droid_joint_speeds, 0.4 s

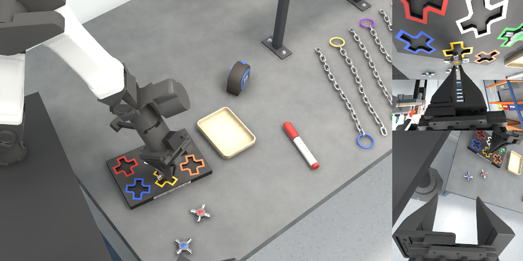R joints 2 -1 131 53 51 66, 271 -152 185, -5 63 -77, 91 35 22, 75. L joints 21 13 140 -1 69 -35, 350 150 45, 28 -49 -83, 87 49 0, 7. Camera 80 -521 1167, 27 53 -80, 90 -44 1

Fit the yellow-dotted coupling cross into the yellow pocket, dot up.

[0.00, 0.00, 0.00, 0.00, 0.00, 0.00, 0.00, 0.00, 0.02, 0.00, -0.01, 0.00, 0.00, 0.96]
